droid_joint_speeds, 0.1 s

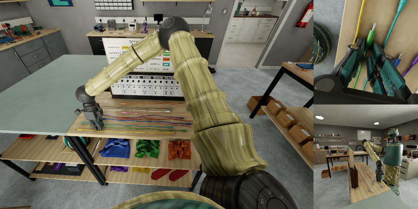R joints 117 26 46 103 -70 -55 11, 742 -83 19, 2 2 -100, 77 -64 0, 17. Torso joints 626. Base. Head -37 40. Camera 117 -51 623, 61 -46 -65, -60 -80 0

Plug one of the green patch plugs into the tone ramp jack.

[-0.01, -0.01, 0.01, -0.03, 0.03, -0.03, -0.03, 0.85, -0.001, 0.000, 0.000, 0.00, 0.00, 0.00]
